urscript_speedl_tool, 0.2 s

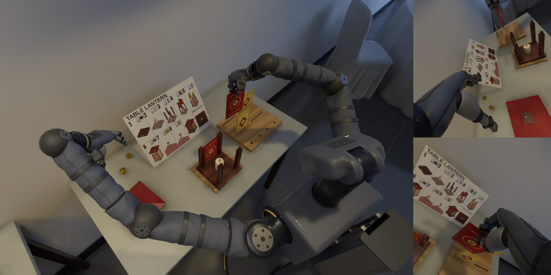R 119 649 739, -2 100 3, -69 -4 72, 0, tips 15 39 124, 21 54 125, 4 53 125, -13 52 121, -27 52 109. L -327 650 423, 0 100 0, -39 0 -92, 96, tips 15 12 123, 21 -106 124, 4 -106 125, -13 -107 122, -28 -104 102. Base. Camera 1795, 0 79 61, 100 0 0

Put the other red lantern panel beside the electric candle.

speedl(in_tool([0.177, -0.147, -0.076, 0.04, 0.00, 0.00]), a=5) # right
rq_move(255) # right
set_thumb([0.000, 0.000, 0.000]) # right
set_index([0.000, 0.000, 0.000]) # right
set_middle([0.000, 0.000, 0.000]) # right
set_ring([0.000, 0.000, 0.000]) # right
set_little([0.000, 0.000, 0.000]) # right
speedl(in_tool([0.000, 0.000, 0.000, 0.00, 0.00, 0.00]), a=5) # left
rq_move(0) # left
set_thumb([0.000, 0.000, 0.000]) # left
set_index([0.000, 0.000, 0.000]) # left
set_middle([0.000, 0.000, 0.000]) # left
set_ring([0.000, 0.000, 0.000]) # left
set_little([0.000, 0.000, 0.000]) # left
set_base([0.000, 0.000, 0.00])
